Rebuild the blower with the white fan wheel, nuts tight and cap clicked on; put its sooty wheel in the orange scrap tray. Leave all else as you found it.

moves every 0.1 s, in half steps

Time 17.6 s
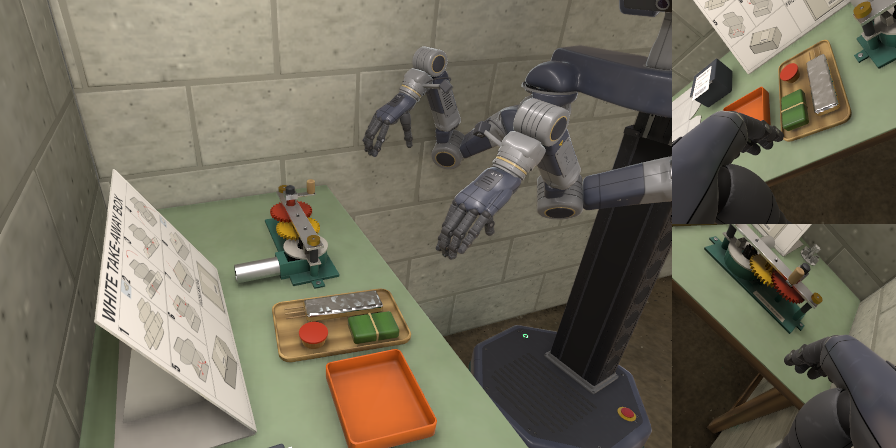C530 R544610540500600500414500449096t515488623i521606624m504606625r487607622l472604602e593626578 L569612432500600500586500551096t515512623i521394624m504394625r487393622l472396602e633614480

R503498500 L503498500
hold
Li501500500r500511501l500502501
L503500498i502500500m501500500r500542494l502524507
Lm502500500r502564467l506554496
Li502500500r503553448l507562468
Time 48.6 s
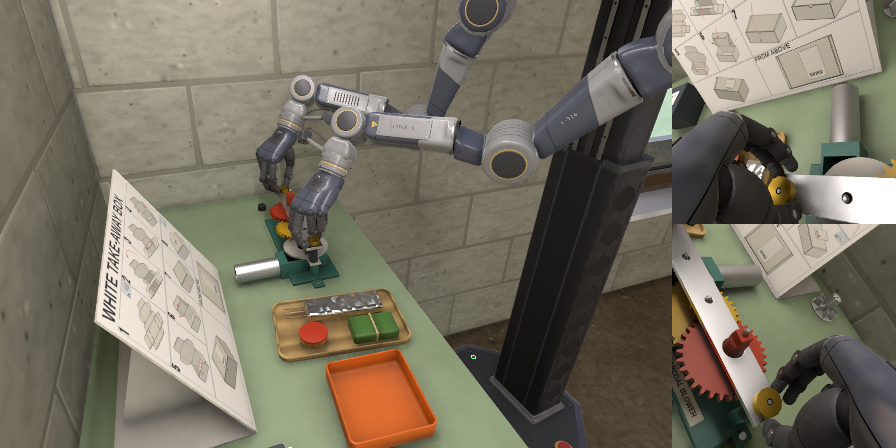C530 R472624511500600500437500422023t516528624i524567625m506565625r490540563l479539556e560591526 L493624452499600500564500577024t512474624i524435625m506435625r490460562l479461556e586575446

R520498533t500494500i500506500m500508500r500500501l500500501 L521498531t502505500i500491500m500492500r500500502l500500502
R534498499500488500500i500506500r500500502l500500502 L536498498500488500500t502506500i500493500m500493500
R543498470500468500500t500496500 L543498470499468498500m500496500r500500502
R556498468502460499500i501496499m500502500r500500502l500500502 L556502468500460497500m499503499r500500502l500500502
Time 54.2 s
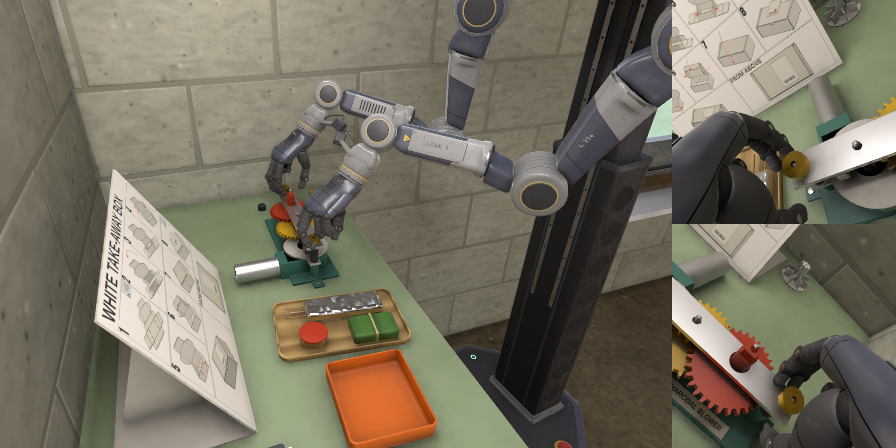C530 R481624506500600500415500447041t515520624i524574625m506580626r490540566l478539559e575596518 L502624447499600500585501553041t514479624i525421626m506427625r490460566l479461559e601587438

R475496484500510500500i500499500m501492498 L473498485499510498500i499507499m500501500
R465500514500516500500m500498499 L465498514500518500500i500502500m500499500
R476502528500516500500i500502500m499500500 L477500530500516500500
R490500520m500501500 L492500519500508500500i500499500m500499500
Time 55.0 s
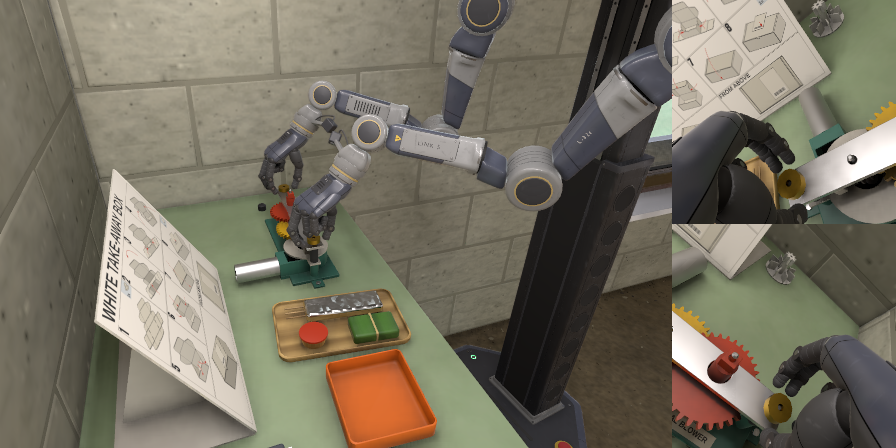C530 R475623508500600500410500456038t515520624i524573625m507573625r490540566l478539559e571595519 L497623449500600500590500543038t514479624i524427625m506427625r490460566l479461559e596585439

hold
hold
R493496518500508500500 L493498518500508500500
R490496533500516500500 L491496534500516500500
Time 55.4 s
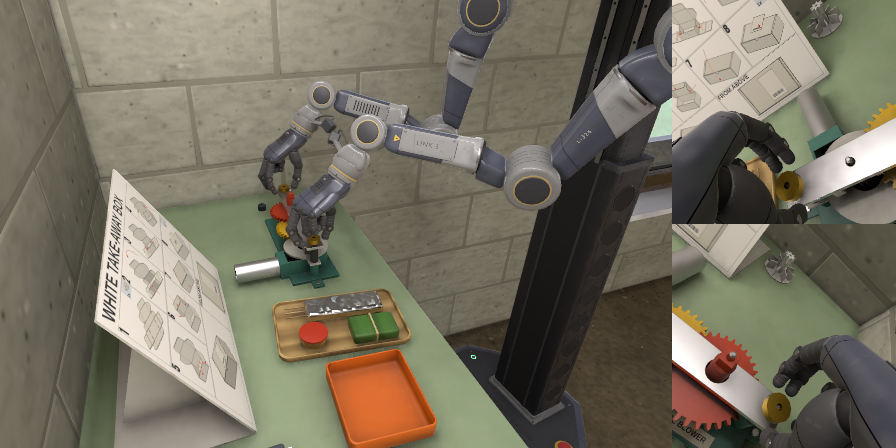C530 R474623510500600500409500458038t515520624i524573625m507573625r490540566l478539559e570595520 L495623451500600500591500541038t514479624i524427625m506427625r490460566l479461559e595584439

R508498537500520500500 L511498537500520500500
R531498527501516502500 L532498526500516500500
R532498493501496502500 L532498493501496502500
R522496460500472500500 L522498460501472502500
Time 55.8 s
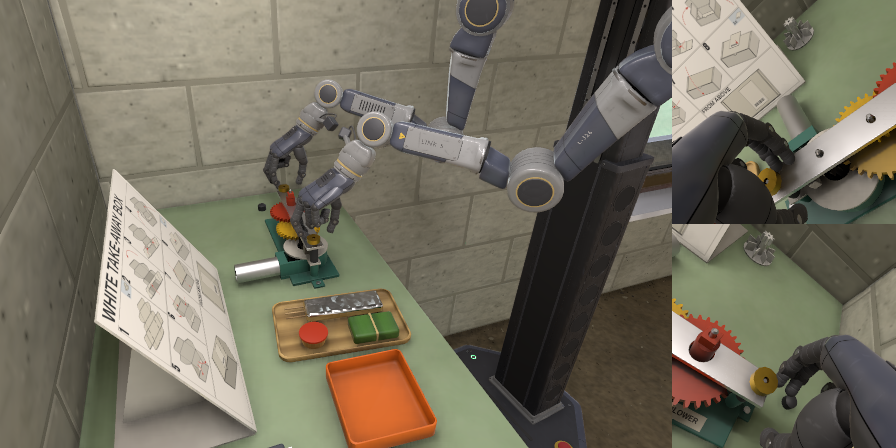C530 R477623515500600500405500468038t515520624i524574625m507573625r490540566l478539559e574596518 L498623456500600500595500532038t514479624i524427625m506425626r490460566l479461559e598586439

R529498445499460498500 L526502445499460498500e511504504
R538500448499462498500i501491500m500500501 L536502448500462497500m498509498
R516500458499482498500i500491500 L514502462499484498500m499508498
R479498479500506500500i500497500m500491499 L480500480500508500500i498508500m500502500
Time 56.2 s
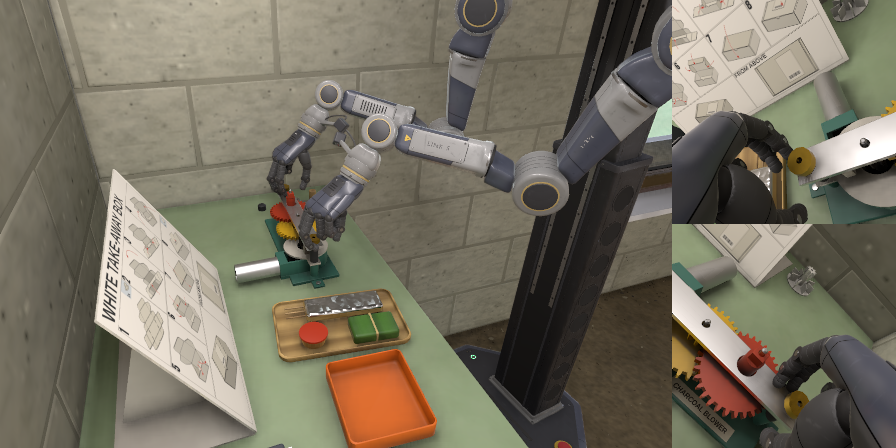C530 R481623505500600500415500447039t515520624i524572625m507576626r490540566l478539559e574596518 L502623446500600500585500553039t514480624i524424626m506428625r490460566l479461559e600587439

R455498524500524500500i500501500m500496499 L457498523500524500500m500499501
R459500559499532498500m500499500 L459500559499532498500i500501500
R493500560500530500500m500501500 L493498560498530501500m500499500
R528498537501520502500 L529498535501520502500
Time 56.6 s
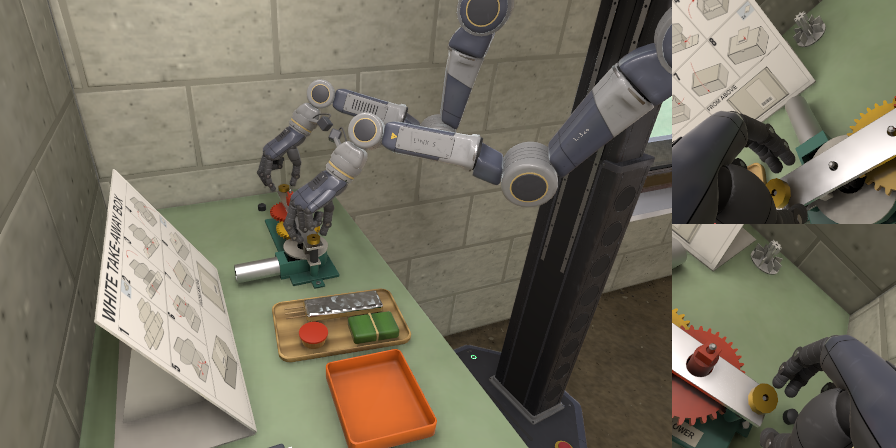C530 R474624514501600500406501465038t515520624i524573625m506573625r490540566l478539559e571595519 L495623455500600500594500534037t514480624i523428626m506427626r490460566l479461559e595584440

R536494491501496502500 L537496492501496502500
R526494458500474500500 L526496458500472500500
R528500444499460498500 L526502445499460498500
R536500448499460498500i501491499 L534502449502462499500m498510498
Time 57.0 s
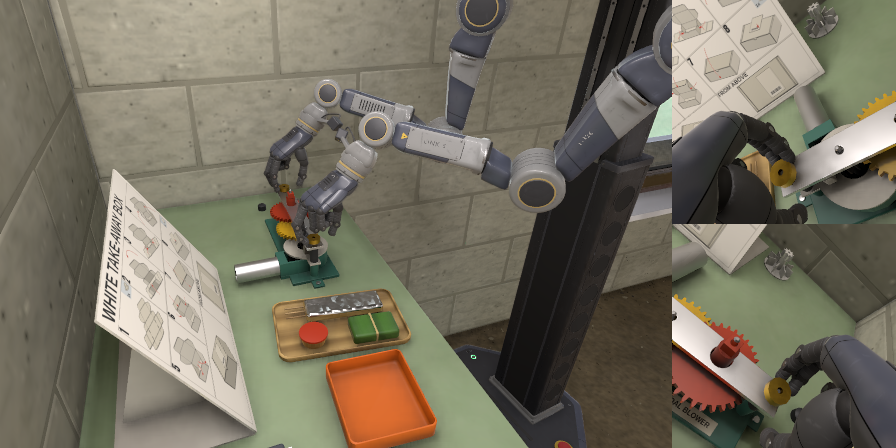C530 R478623510499600500411500454043t515520624i524580626m506577626r490540566l478539559e574596518 L500623451499600500589501546043t514479624i525423626m507421626r490460566l479461559e599586439

R514500459499482498500i500491499 L512502460499482498500m499509498
R481496479500508500500i500497500m501492499 L480498480499506498500i498508499m500502500
R459498522500524500500i500501500e468492517 L458496524500524500500m500499500
R458502560500532500500i500502500m500499500e476494518 L460500560500532500500i500501500
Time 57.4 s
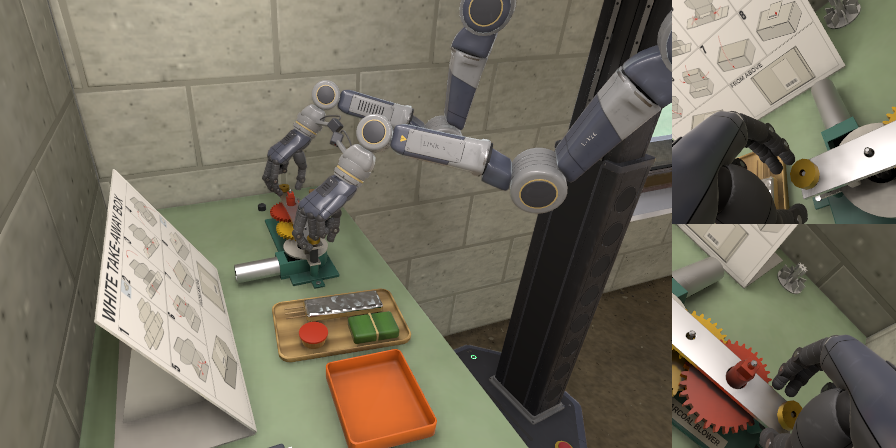C530 R476623506500600500411500454037t515520624i524572625m507573625r490540566l478539559e571595519 L498623448500600500589500545037t514480624i523428625m506428625r490460566l479461559e596585439

R492500562500530500500m500501500 L492500559500530500500i500499500
R529498535500520500500 L528498534500520500500
R536496491500496500500 L535496493501496502500
R524494459501472502500 L526498458501472502500
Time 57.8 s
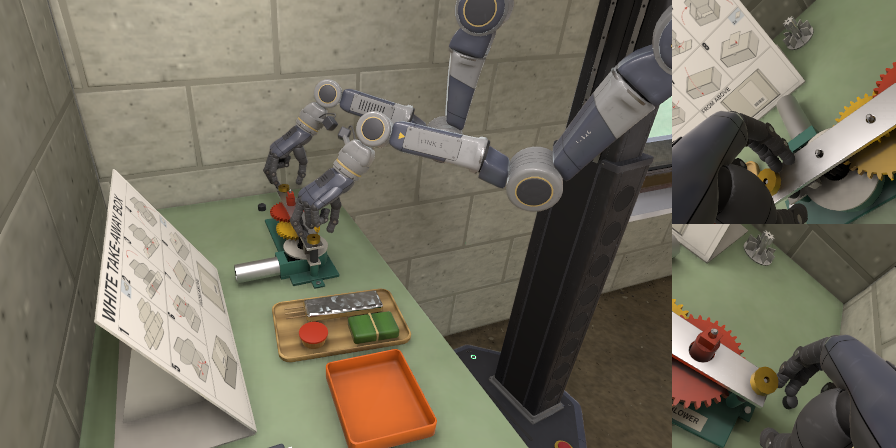C530 R477623515500600500406500466039t515520624i523576625m507573625r490540566l478539559e574596519 L499623456499600500594500534039t514479624i523427625m507424626r490460566l479461559e598586439

R527498447500460500500 L526502445500460500500
R537498449499462498500i501491500 L534502449499462498500m498509498
R514498459499482498500i500491499 L514502462499484498500m499508499
R479498479500506500500i500497500m500491499 L480498480500508500500i499508500m500502500
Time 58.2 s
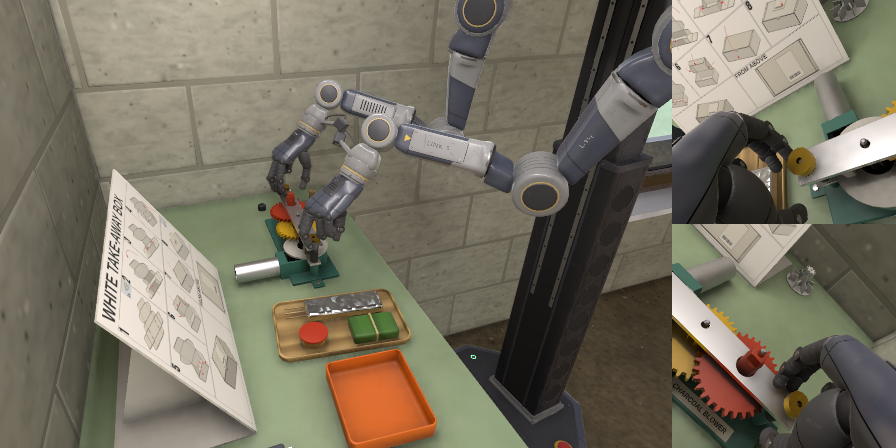C530 R480623505500600500415500447039t515520624i523573625m507576626r490540566l478539559e574596518 L502623446500600500585500553039t514480624i524424625m506427625r490460566l479461559e600587438

R457498523500524500500i501500500m500496499 L457496523500524500500i500504500
R460502560500532500500i500502500m500499499 L460500560499532498500i500501500m501498500e469476521
R493500560500530500500m500501500 L493500560500530500500i500499500
R528498534500520500500 L529498535501520502500m500499500
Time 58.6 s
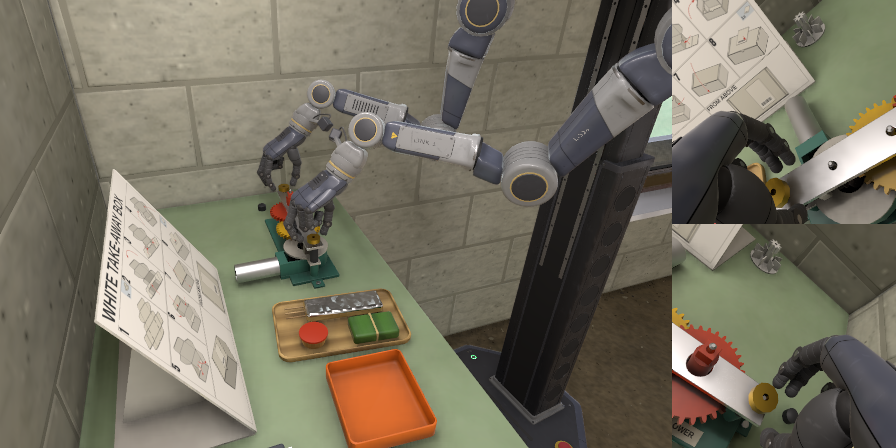C530 R474623514501600500406501465038t515520624i524573625m506573625r490540566l478539559e571596520 L495623455500600500594500534037t514480624i524428625m507427625r490460566l479461559e596584441

R534494492501496502500 L536496491501496502500
R524494459501472502500 L524498459500472500500
R527498447499460498500i501498500 L526502445499460498500
R537500446499460498500i501491500 L534502449500462500500m498510499
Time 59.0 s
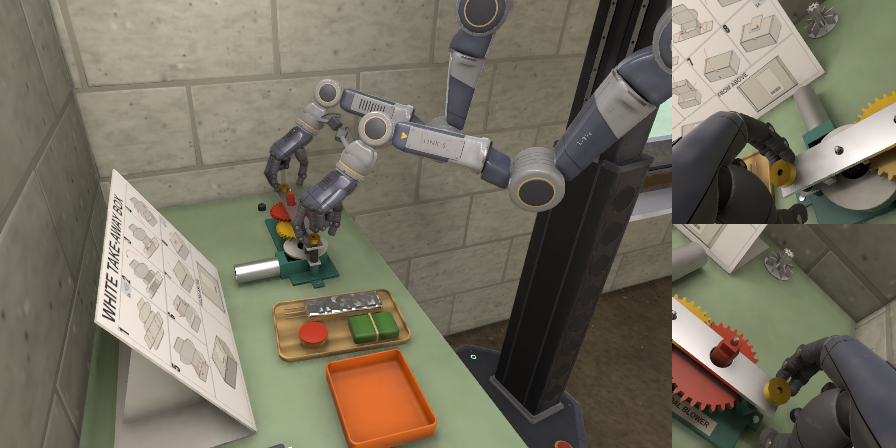C530 R478623510500600500411500454043t515520624i523580626m506577626r490540566l478539559e574596519 L500623451499600500589501546043t514479624i525422626m507420626r490460566l479461559e599586440

R516500458499482498500i501491499 L514502459499482498500m499509498
R480496477500506500500i500497500m501491499 L480498480499506498500i498508499m500503500
R457496523500524500500i500501500m500496499 L457496523500524500500m500499500
R459502559500532500500m500499499 L459500559500532500500i500501500
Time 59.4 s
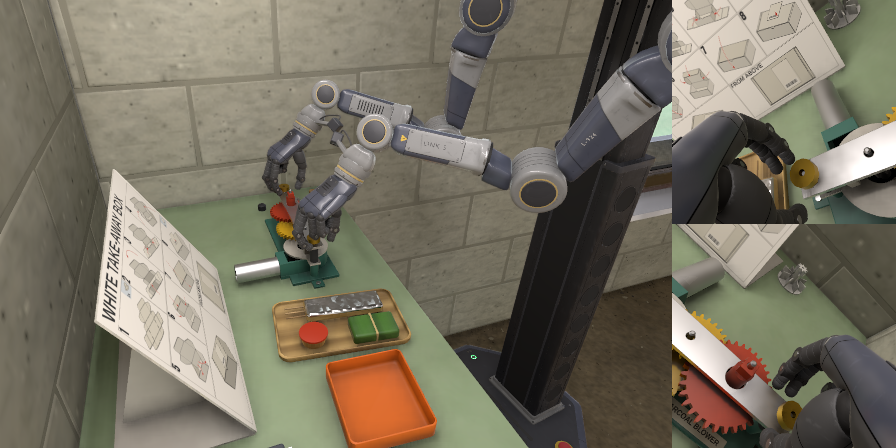C530 R476623506500600500411500454037t515520624i524572625m506572625r490540566l478539559e571596519 L498623448500600500589500545037t514480624i523427625m506428625r490460566l479461559e597585439

R493502560500530500500i500501500m500501500 L492500559500530500500
R527498535500520500500 L529498535500520500500
R534494492501496502500 L535496493501496502500
R524494459501472502500 L524498459501472502500
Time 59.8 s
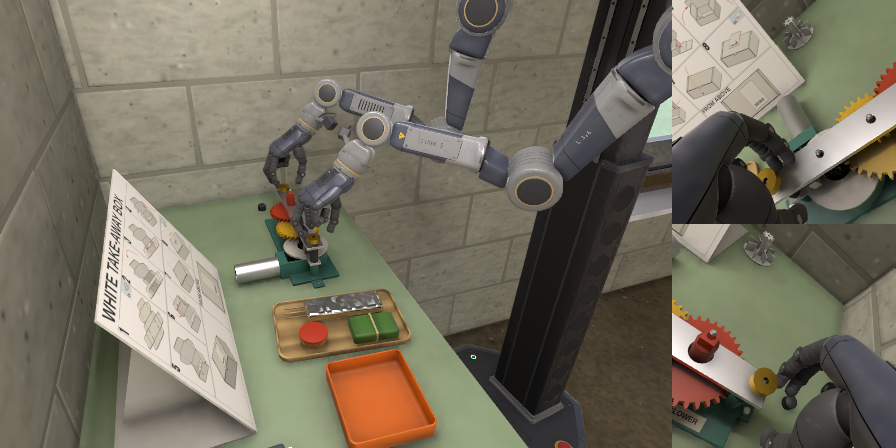C530 R477623515500600501406500466039t515520624i523575626m506573625r490540566l478539559e574596518 L499623456499600500594500534039t514480624i524427626m507424626r490460566l479461559e598586440

R529500445499460498500 L526502445500460500500
R537500449499462498500i501491499 L536502448499462498500m498509499
R515500461499482498500i500492499 L514502462499484498500m499507498
R478498481500508500500i500498500m500492499 L478498484500508500500i499507499m500502500
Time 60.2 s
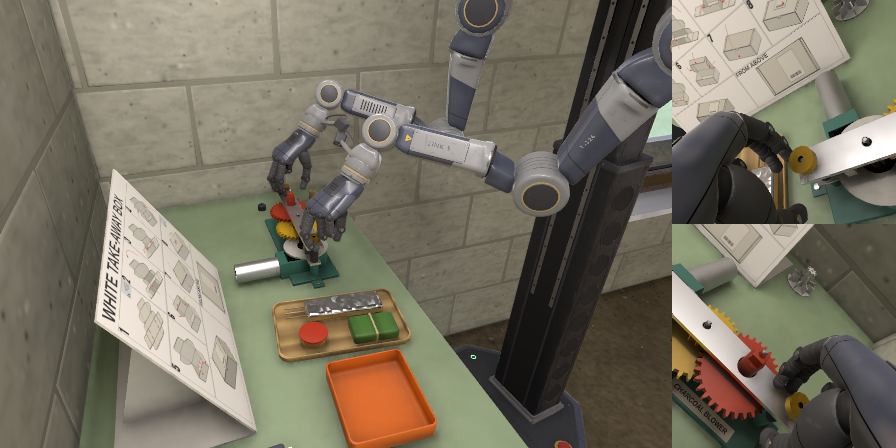C530 R481623505500600500415500447039t515520624i523572625m506575626r490540566l478539559e574596518 L502623446500600500585500553038t514480624i524426626m506427625r490460566l479461559e600587439

R455498524500524500500i500501500m500497499 L455496524500524500500m500499500
R458500560500532500500m500500499 L459500559500532500500i500500499
R492500559500530500500m500501500 L495500559500530500500i500499500
R530498533500520500500 L529498535500520500500
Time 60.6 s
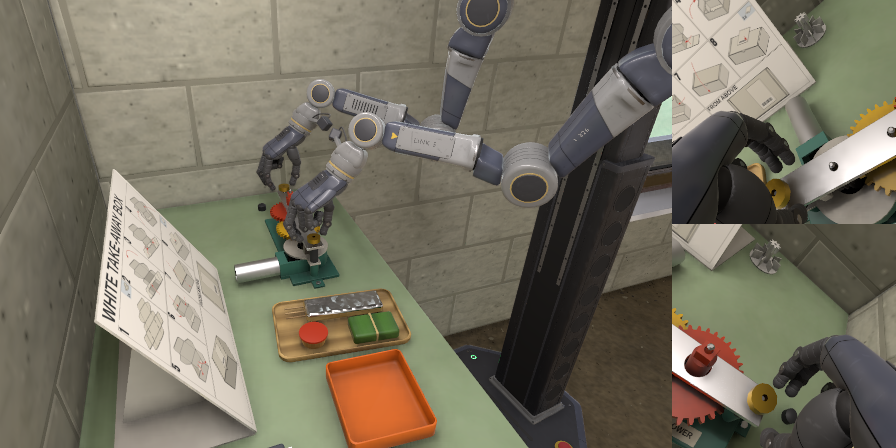C530 R473623513500600500407501463038t515520624i524573625m506573625r490540566l478539559e571596519 L495623454500600500593500537037t514480624i524428625m506427625r490460566l479461559e595584440

R537496492501496502500 L535496493501496502500
R525496461501472502500 L524498459501472502500
R527500447499460498500 L527502447499462498500
R535502453499462498500i501490499 L533502455499464498500m499509498e516506505
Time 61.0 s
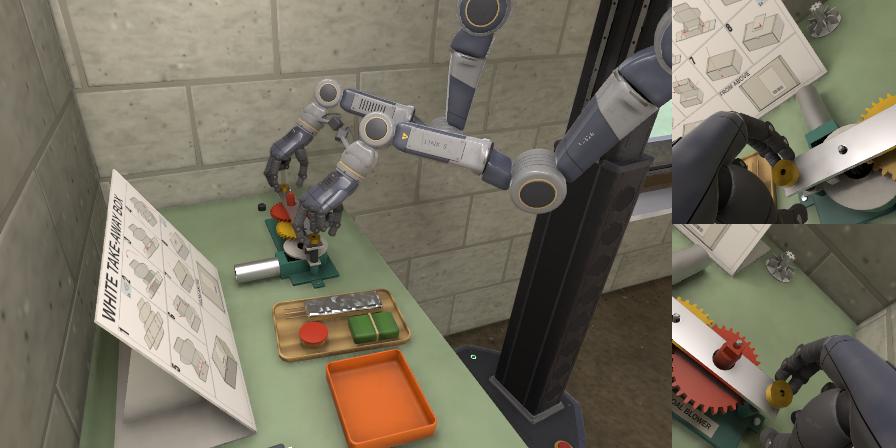C530 R479623509500600500412500453043t515520624i524578626m506579626r490540566l478539559e574596518 L500623450499600500589501546042t514479624i525421626m506423626r490460566l479461559e599587439

R512500466500484500500i500493500m500494499 L511502469500484500500i499506500m500506499
R477498483500508500500i500499500m500493499e475494514 L477500483500506500500i499506500m500501500
R464498505500516500500m500497499 L464498505500516500500
R472500526500516500500m500499500 L474500525499516498500i500500499
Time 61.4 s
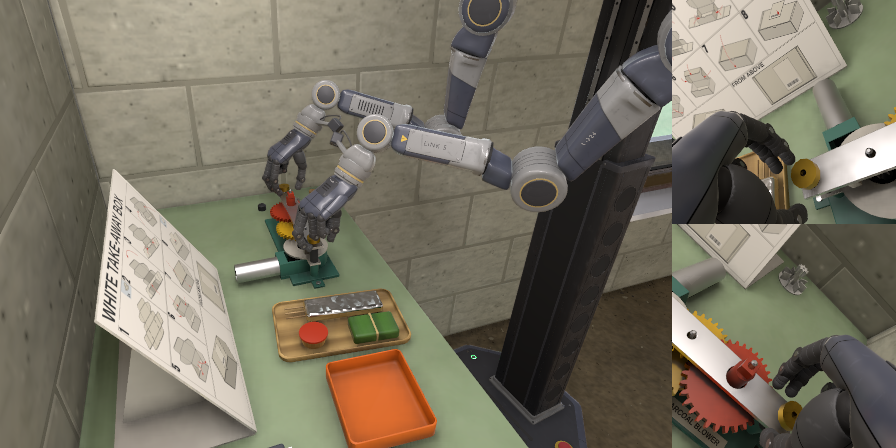C530 R477623505500600500412500452037t515520624i524572625m506572625r490540566l478539559e571595520 L498623447499600500588501547037t514480624i523428626m506427625r490460566l479461559e597585440

R489500521500510500500m500501500 L489500521500510500500i500499500
R500498507500504500500
R506496501
Rt500503500i500497500m500498500 L506498498500500500500t501497501i500503500m500503500
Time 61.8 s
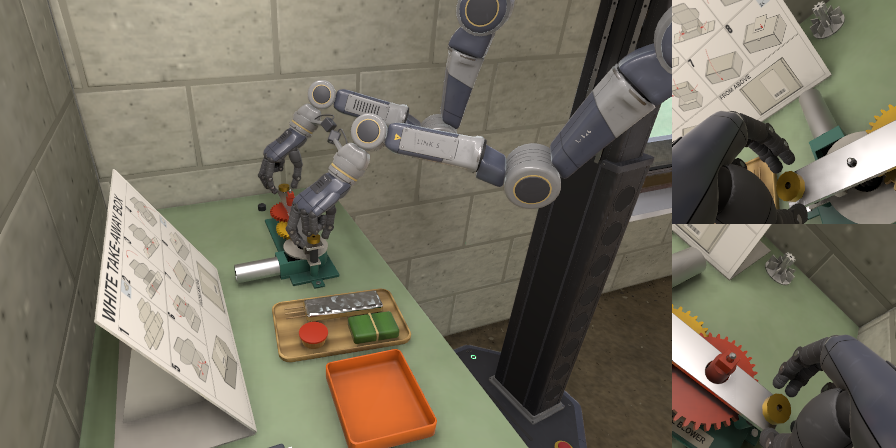C530 R475623508500600500410500456038t515520624i524573625m506573625r490540566l478539559e570595520 L496623449499600500590500543038t514479624i523427626m506427625r490460566l479461559e596584440

Rt501503500i500499500m500498500 Lt501497500i500502500m500502500
Rt500502500i500498500m500498500 Lt501498500i500503500m500502500
Rt500503500i500499500m500498500 Lt500496499i500503499m500502499
Rt501508499i500496499m500496499r500501498l501500498 Lt500492499i500505499m500504499r500500498l500500498
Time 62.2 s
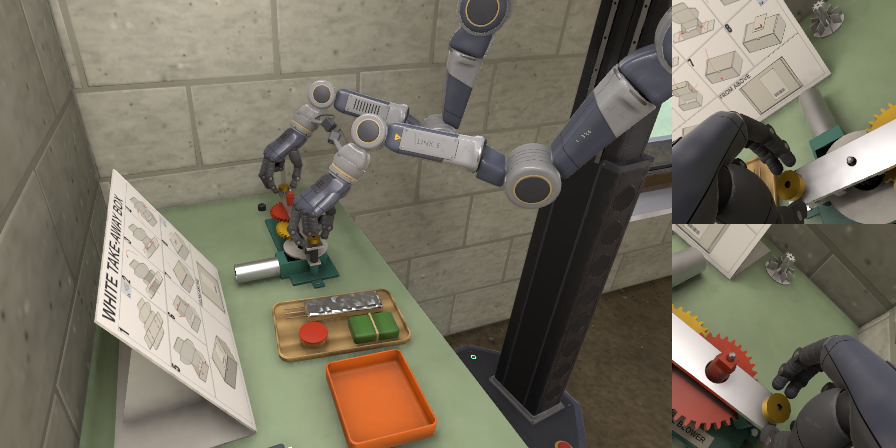C530 R475623508500600500410500456033t515523624i524571625m506571625r490540566l478539559e570595520 L496623449500600500590500543032t515476624i523430625m506430625r490460566l479461559e596584440

R503498498500494500500t500506500i500496500m500495500r500500501l501500500 L503498498500494500500t500497500i500505500m500505500r500500501l500500501
R503498498500488500500t500503500i500496500r500500501l500500501 L503498498500488500500t500498501l500500501
Rt499496501i500497501m500496501 Lt500504501i500503501m500503501
Ri500496500m500496500 L503500500500496500500t500501500i501500500m500499500
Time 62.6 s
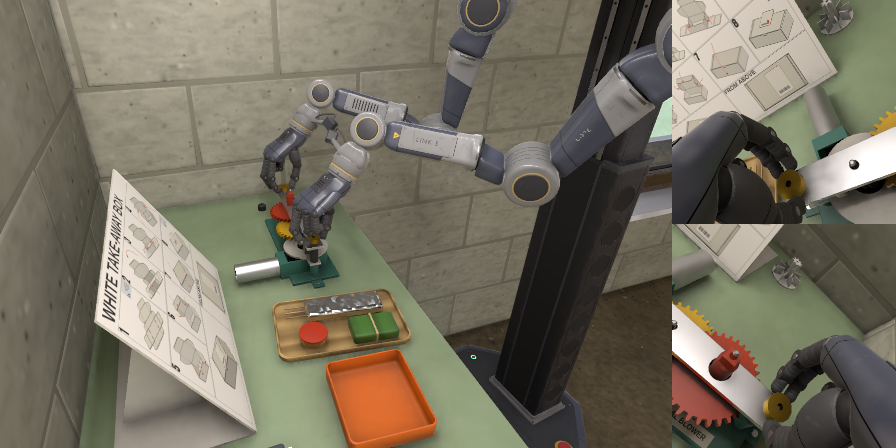C530 R475623508500600500413500452024t515527624i524566625m506566625r490540566l479539560e570595521 L496623449500600500588500548024t515474624i523435626m506434625r490460566l478461560e595584441

Rt500499500i500498500m500499500 Lt500494499i500503499m500503499r500500499l500500499
R503496498t500507499i500498499m500498499r500500499l500500499 L503496500t501487497i499506498m500505498r500500497l501500497
R504492499t501513497i499496499m500496498r500500497l501500497 L503492500t501485496i499507498m500507498
R503492500t501516496i499494498m500494497 L503490500m500507498r500500497
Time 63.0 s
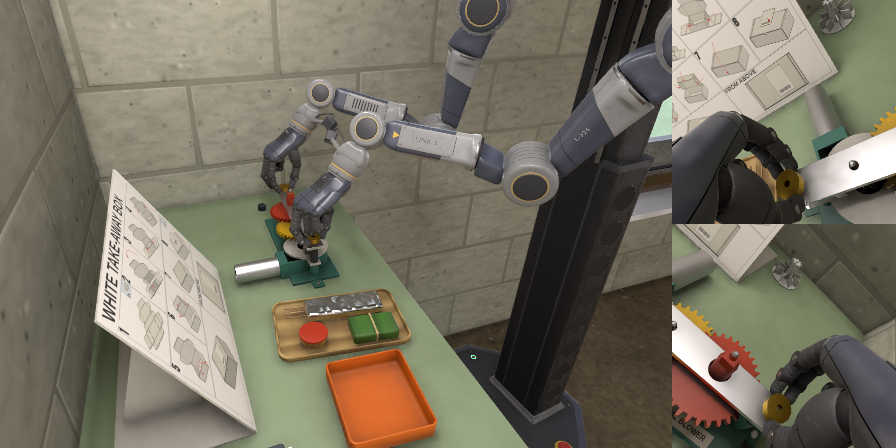C530 R475623508500600500413500451021t515528624i524565625m506564625r490540565l478539559e570595521 L496623449500600500587500549020t515471624i523436625m506435625r490460564l479461557e595583441

Rt501513497r500500497 Lt501488497r500500497l501500497
R502496499i499493498m500494498r500500497l501500497
Li499506498r500500497
Rr500500497 Lr500500497l500500498
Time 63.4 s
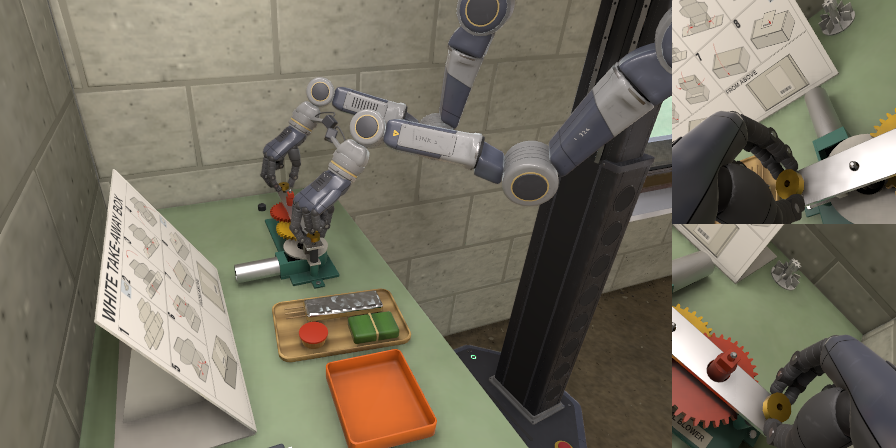C530 R475622508500600500413500452020t515529624i524564625m507563625r491540561l479539555e569595521 L496622450500600500587500549020t515471624i524437625m506436625r491460561l480461555e595583441

Rt502515496i499492498m499493498r500500497l500500498 L503496498t501485496i499507498m500508497l500500498
R504488499t502517495i499491498m499492497l500500498 L503488498t501483495i499508498m500509497r499499497l500500498
R506476498500498500500t502518495r499501497l500501498 L506480498500502500500t501482495l500499498
R516462495500496500500t502519495i498489497m500491497 L518474501500508500500t501482494i499509497m499510496
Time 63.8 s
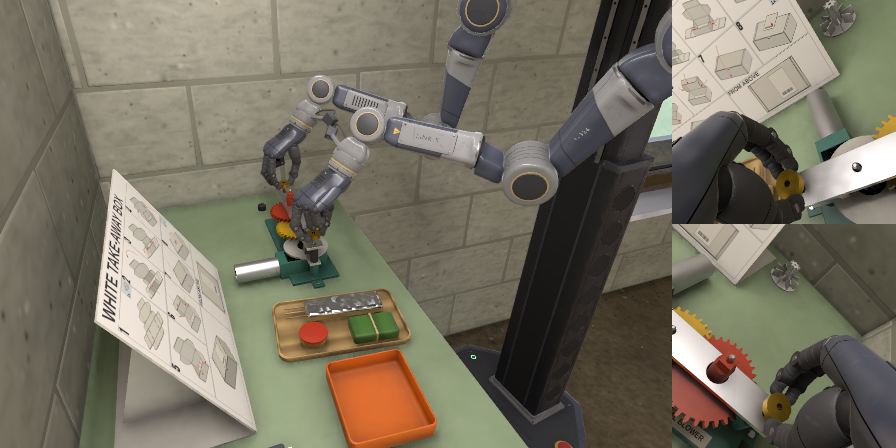C530 R475620508500600500413500451019t515530624i524564625m506563625r491540558l479539553e569595521 L497620449500600500588500548019t515471624i524437625m507436625r490460558l479460552e595583441

R530456490500496500500l500501499 L534476502500514500500r500499499
R546462485500494500500 L544486502500520500500
R555472480500492500500 L548496501500522500500r500499499l500499499
R561486478500490500500r500501499l500501499 L548502501500522500500
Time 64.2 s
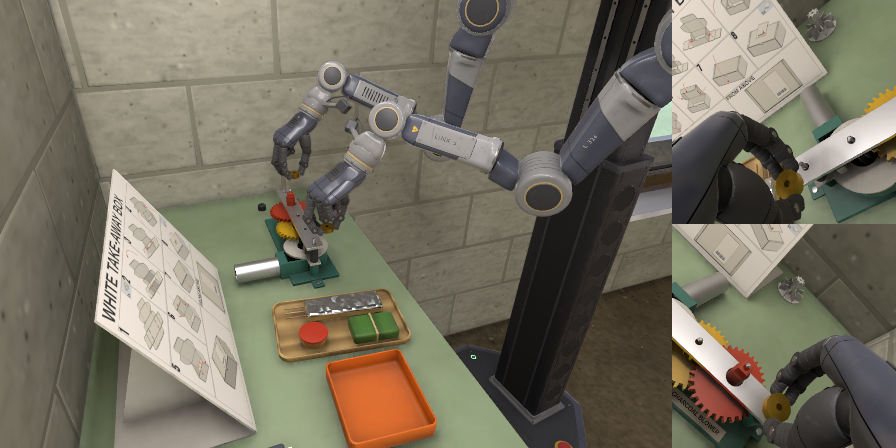C530 R484612505500600500415500447019t515529624i523564625m506562625r490541557l479540552e573596519 L505617450500600500593500536019t515470624i524438625m506436625r490459557l479459551e602588438

R561496478500490500500 L547506502500522500500
R560504480500492500500t501517495i499490497r500502499 L547510502500522500500i498508498r500498499
R557512482500492500500 L547516502500522500500
R551528484500492500500 L544528502500520500500
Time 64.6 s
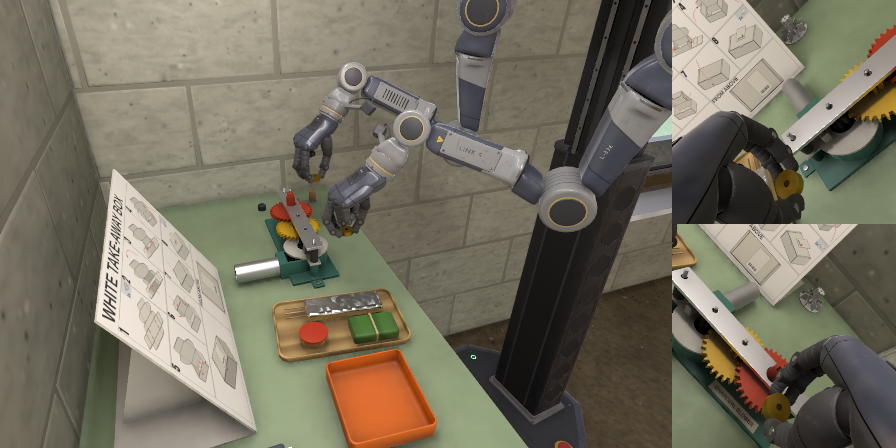C530 R496613501500600500419500442019t515529624i524564625m506562625r490542556l478541551e584597514 L514619450500600500598500520019t515470624i524437625m506436625r490457556l478459551e612593433

R543542484500494500500 L541542501500518500500
R537550486500494500500t501516495i499491497m500493497 L536552501500516500500
R534552489500494500500 L531556501502514499500
R530554490t502515495 L528556501502514499500
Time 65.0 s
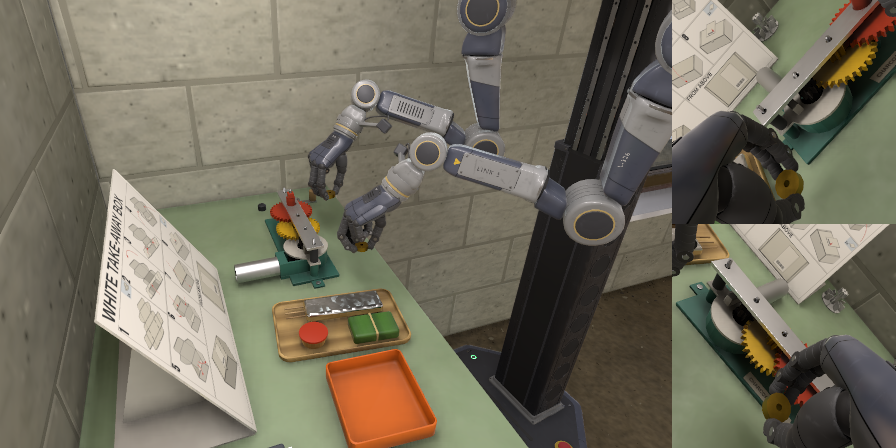C530 R504624498500600500422500438019t515529624i524564625m507562625r490542556l478541551e595596509 L522630451500600500600500508019t515470624i524437625m506436625r490457556l478459551e621596427

R527556492500496500500t502517495m499492497 L526556501501512502500
R524558492t502518494i498491497 L521554501501510502500
R521556494500498500500t502519494i498490497m499491496 L516550501500506500500
R516554495500498500500 L510536500
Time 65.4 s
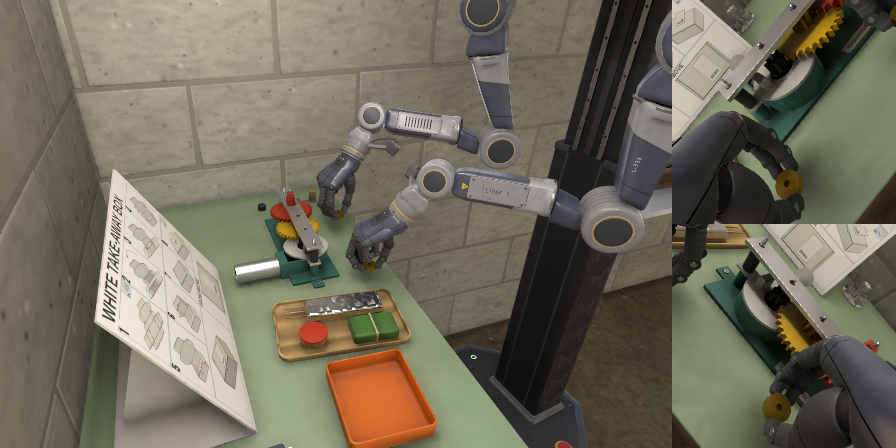C530 R509636497500600500423500436019t515529624i524564625m506562625r490542556l478541551e603595505 L526642451500600500600500500019t515470624i524437625m506436625r490457556l478459551e626597423

R512550496500498500500 L504522499t500487496i499507498m500508497
R506536498 L503510500t500495499i500502499m500503499
R503522500t502515496i499492498m500494498 L503504500t500501500i500499500m500499500
R503510500t501505499i500497499m500498499 Lt500502500i500498500m500498500
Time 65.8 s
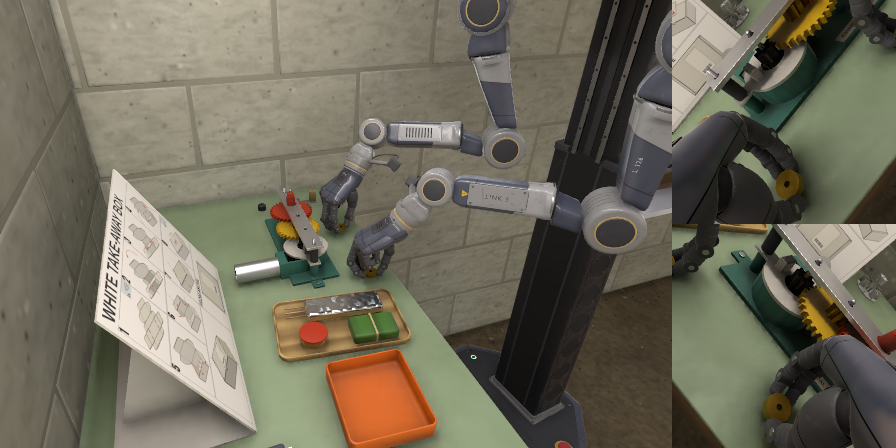C530 R510645496500600500424500436019t515529624i524564625m506562625r490542556l478541551e604594505 L527645451500600500600500500021t515472624i524436625m506435625r490457556l478459551e627597423

R503504500t500499500i500501500m500501500 L502500499t500503500i500496500m500497500
Rt500498500i500502500m500502500 Lt500504500i500496500m500496500
Rt500497500i500503500m500503500 Lt500505500i500493500m500494500r500502504l500500503
Rt500496500i500504500m500504500 Ll500501503
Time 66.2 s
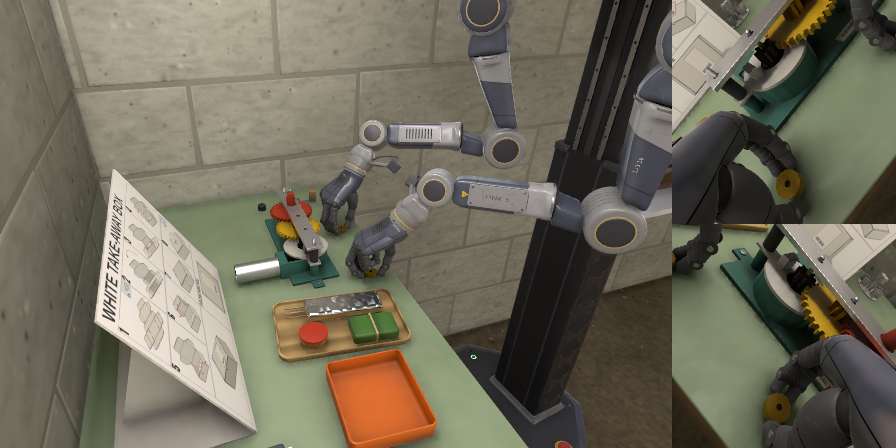C530 R511645496500600500424500436024t515527624i524566625m506564625r490542556l478541551e604594505 L527646451500600500600500500030t515476624i524432625m506431625r490457556l478459551e627597423

Rt500494500i500506500m500508500r500500503l500500503 Lr500502507l501502506
Rt500493500r500499504l500499503 L501498502r500500504l500501504
Rt500494500r500498507l501497504 Lr500500503l500500503
R502496499t500498500l501498505 L503496500r500500502l500500502
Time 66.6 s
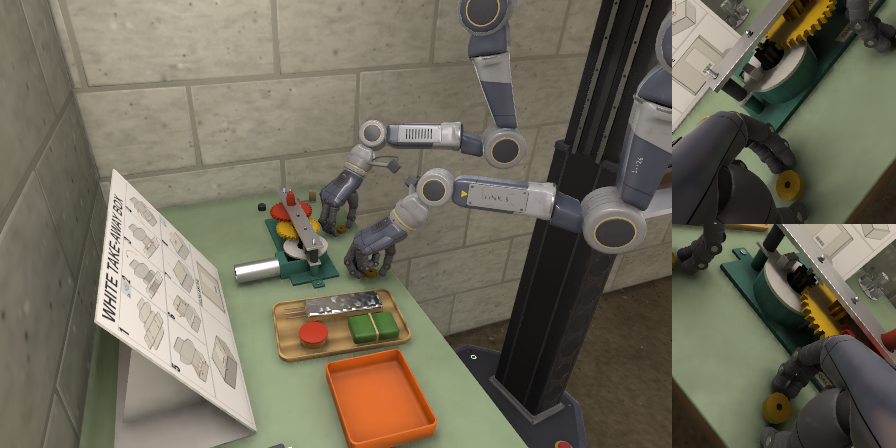C530 R511646496500600500424500436037t515520624i524572625m506572625r490541560l478540554e604594505 L527645451500600500600500500035t515478624i524428625m506428625r490459563l478460557e626597423

R502484499t500501500r500500504l500500503 L503484500
R500468500t500498500i499504500m501504500r500500502l500500503 L500468500t500505500i500495500m500495500r500500502
R492444503500502500500t500497500i499505500m501505500r500500502 L490446500500498500500l500500501
R484422505500506500500 L479426499500492500500r500500502l500500501
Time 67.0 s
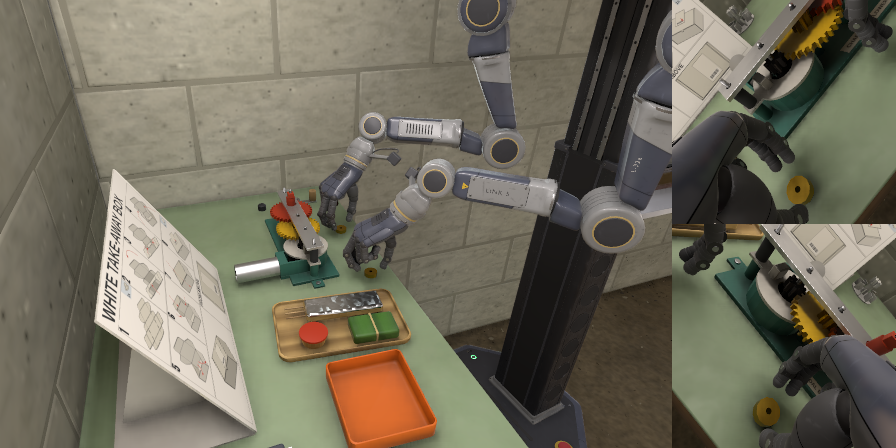C530 R510639496500600500423500436042t515518624i524575625m506575625r490541565l478539558e603594505 L526639451500600500600500501042t515481624i524424625m506424625r490459565l478460558e625597424

R472410509500508500500m500502500l501500501 L466416498500488500500r500501501
R464410512500510500500r500500501 L457416500500486500500
R454414515500514500500l500500501 L443428498500480500500l501501501e434480545
R445422517500516500500 L429446496500476500500e426470551
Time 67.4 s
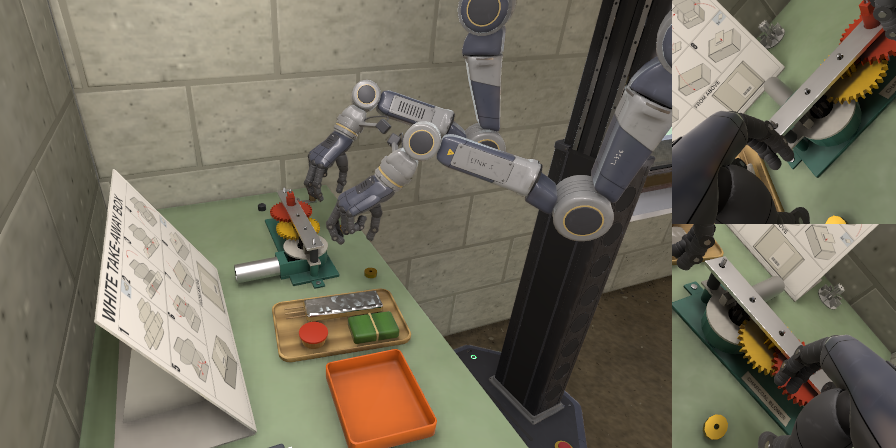C530 R502620499500600500418500442045t515517624i523577625m506577625r490541566l479539559e592597511 L516622451500600500599500512045t515483624i524423625m506423625r490460566l478461559e614594431

R429444522500520500500 L419470499500472500500e424464545
R417474526500524500500 L419490499498472501500
R417504526500524500500e433494534 L435500497498478501500
R423522524500522500500e449492526 L456500498501484502500
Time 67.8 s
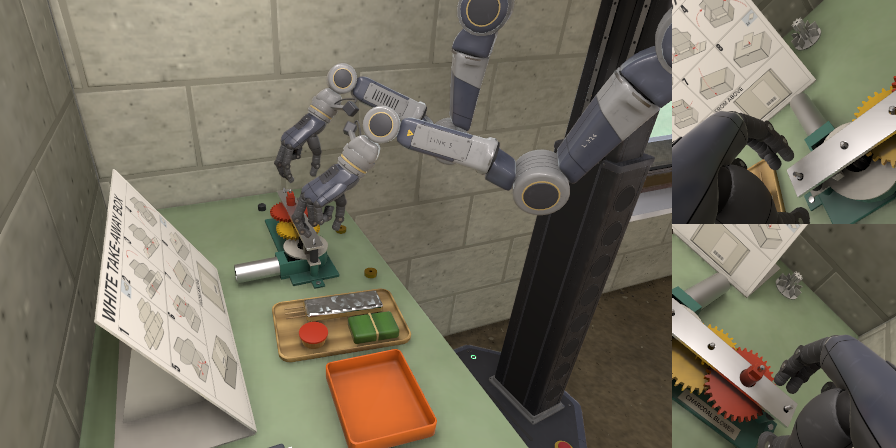C530 R484613504501600500410501456045t515517624i523577625m506577625r490541566l478539560e575596518 L499618451500600500595500531045t515483624i524423625m506423625r490460566l479461560e598586439

R445528520501518502500 L480500497
R467524510500510503500 L498498497498498501500
R486514505500506503500
hold
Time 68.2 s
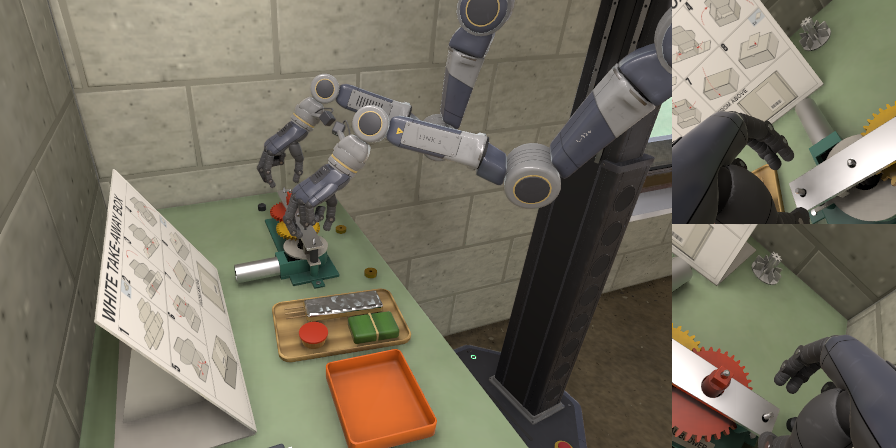C530 R475618507501600500406500465045t515517624i523577625m506577625r490541566l478539560e570595520 L496618450500600500594500534045t515483624i524423625m506423625r490460566l479461560e596584440

R502500499
hold
hold
hold
R507510500 L502510499
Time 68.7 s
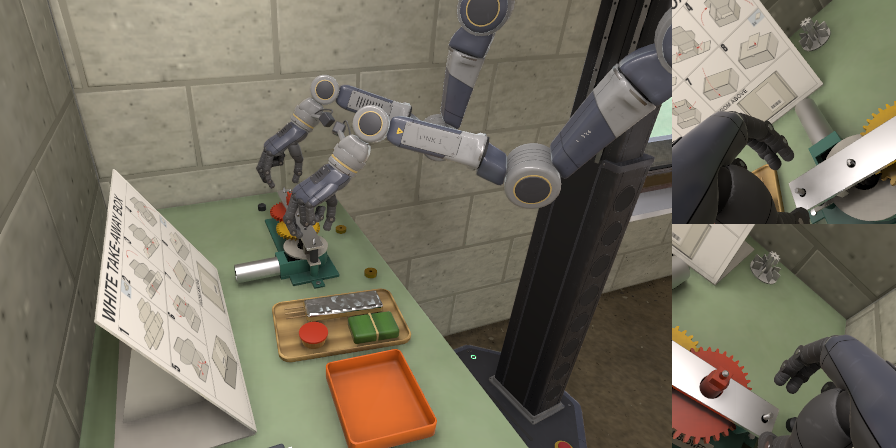C530 R475619507500600500406500465045t515517624i523577625m506577625r490541566l478539560e571595520 L496618450500600500594500534045t515483624i524423625m506423625r490460566l479461560e596584440

R508522501 L502524499
R506528501 L502532499
R503530500 L503532500
R502526499 L503524500
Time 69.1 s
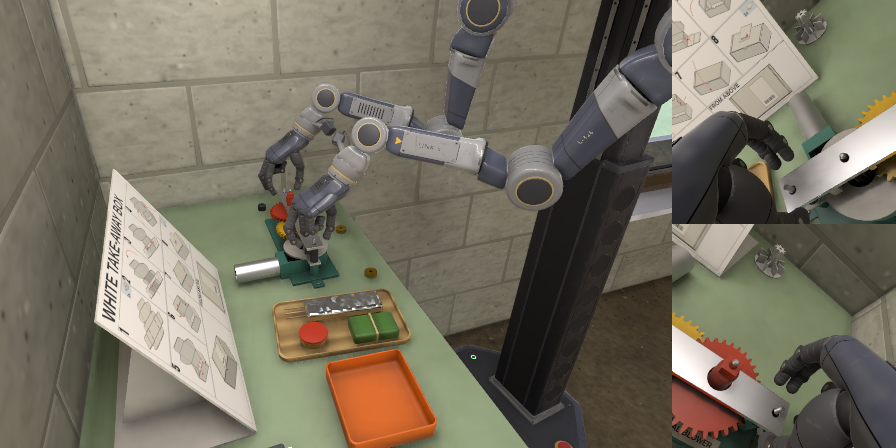C530 R476625507500600500406500465045t515517624i523577625m506577625r490541566l478539560e573596519 L496625450500600500594500534045t515483624i524423625m506423625r490460566l479461560e597585439

R502518499 L503516500
L502508499
R504500499
hold
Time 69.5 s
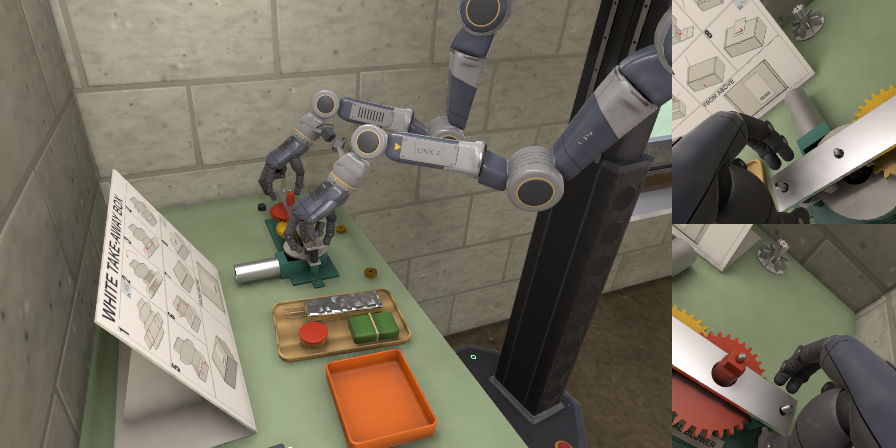C530 R476627507500600500406500465045t515517624i523577625m506577625r490541566l478539560e574596519 L496627450500600500594500534045t515483624i524423625m506423625r490460566l479461560e597585439

Rt500504500i500496500m500496500 Lt500496500i500504500m500504500
Rt500505500i500490500m500490500 Lt500493500i500507500m500507500
Rt500505500i500495500m500493500 Lt500495500i500502500m500502500l500500499
Rt500504500i500495500m500495500 Lt500499500i500502500m500502500l500499500
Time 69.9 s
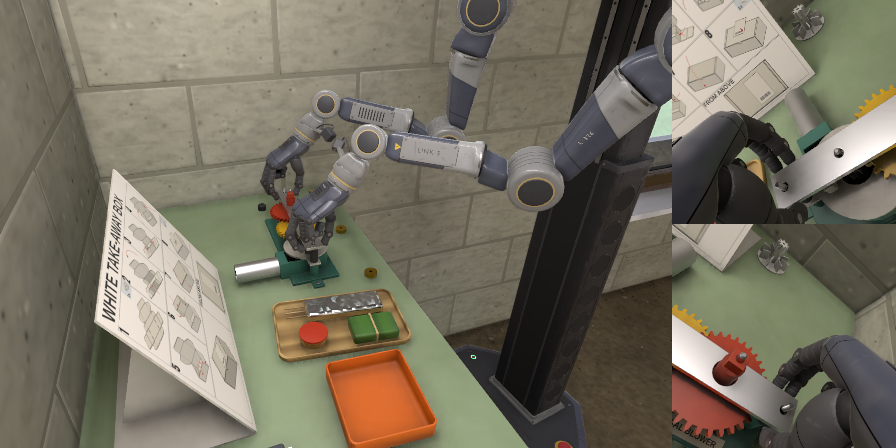C530 R476627507500600500406500465035t515521624i523571626m506571626r490541566l478539560e574596519 L496627450500600500594500534035t515478624i524428625m506428625r490460566l479461560e597585439

Rt500504500i500500499m500501500 Lt500497500i500504500m500505500
Rt500501500i500499500m500499500 L504498499m500505500
Rt501506498i500496499m500496498r500500499l501500499 Lt500500501i500504500m500505500
Rt501512497i499492499m499492497r500500497l501500497 Lt500496499i500501499m500501499
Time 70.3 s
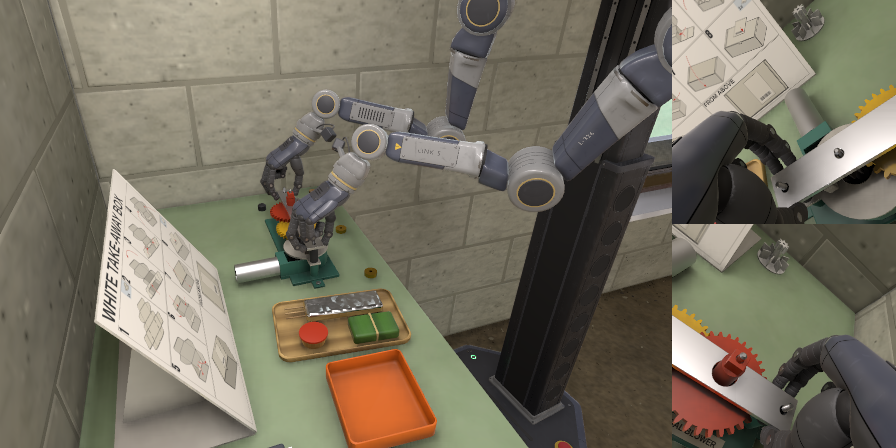C530 R476627507500600500406500465033t515523624i524571625m507571625r490541566l479539559e574596519 L496627450500600500594500534034t515479625i524431625m506431626r490460566l479460560e597585439

Rt502516496i499490498m499490497 Lt501488498i499503499m500504498r500499498l500500498
Rr500500497 Lt502481495i499506498m500506497r500500497
Rr500500497l501500497 Li499507499m500508498l501500497
Li499509498m500509497r500500497
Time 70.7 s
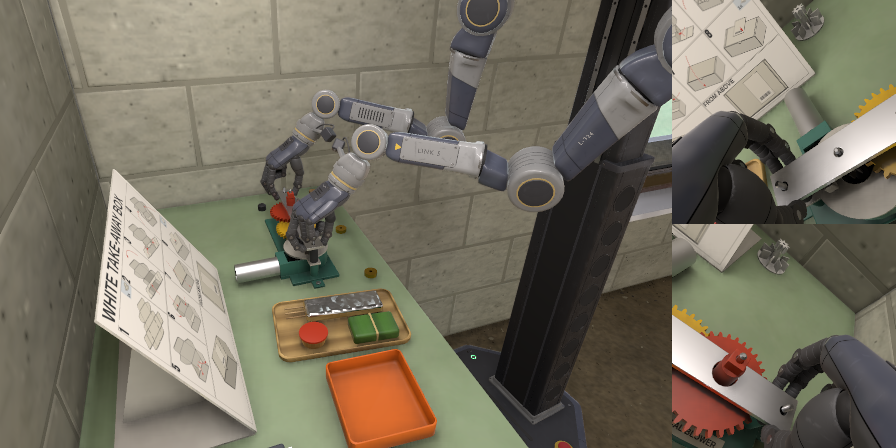C530 R476627507500600500406500465031t515523624i523570625m506569625r490540562l479539556e574596519 L496627450500600500594500534031t515476624i524430625m506430625r491460563l479460557e597585439

Rr500500497 Lr500500497l501500498
Rt501516496m500491497r500500497l500500498 Li499509498l500500498
R503494500 L502496499r499500497l500500498
R503486500r500501497l500501498 L503488500
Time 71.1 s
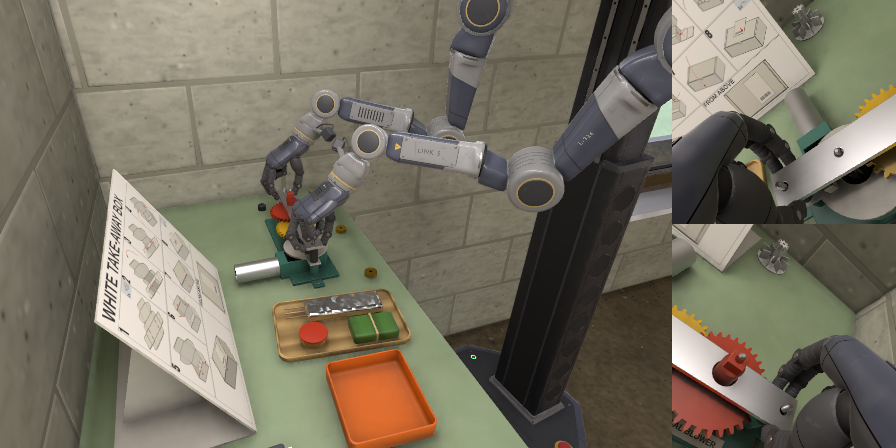C530 R476627507500600500406500465031t515524624i523570625m506570625r490540559l479539553e574596519 L496627450500600500594500534031t515476624i524430625m506430625r490460560l479460555e597585439

R503478500 L503478500t501484496r500499497l500500498
R502466499 L504466499
R503456498 L503454498r500499498l500499498
R504448499i499491498r499501499l500501499 L502450499
